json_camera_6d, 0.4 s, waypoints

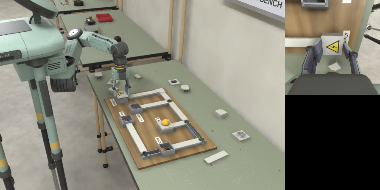R -116 -15 1592, 0 86 51, -94 18 -30, 57. Base. Camera 876, 0 -86 -52
{"arm": {"position": [-0.116, -0.015, 1.592], "rotation": [0.351, 0.483, -0.802, -0.936, 0.178, -0.303], "gripper": 0.057}, "base": [0.000, 0.000, 0.000]}

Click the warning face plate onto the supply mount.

{"arm": {"position": [-0.116, -0.013, 1.594], "rotation": [0.351, 0.481, -0.803, -0.937, 0.177, -0.303], "gripper": 0.047}, "base": [0.000, 0.000, 0.000]}
